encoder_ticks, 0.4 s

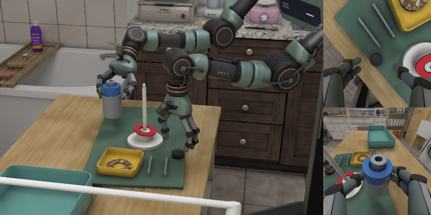R joints 39 -2 59 51 -62 23, 735 -50 143, 52 71 -47, 82 -56 6, 50, tips 0 -34 145, 12 32 146, -12 35 146. L joints 38 -9 67 -8 -106 120, 602 161 63, 0 1 -100, 44 -90 -1, 72, tips 0 45 145, 12 -43 147, -12 -45 147. Torso joints 746. Base. Camera 1071 1344 757, -30 -85 -42, -94 34 0
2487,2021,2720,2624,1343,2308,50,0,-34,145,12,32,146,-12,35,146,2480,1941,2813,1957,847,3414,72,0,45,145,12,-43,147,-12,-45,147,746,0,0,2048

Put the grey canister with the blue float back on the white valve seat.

2543,1980,2824,2570,1178,2395,36,0,-1,133,12,6,139,-12,5,139,2480,1940,2814,1957,847,3414,72,0,45,145,12,-44,147,-12,-45,147,746,0,0,2048
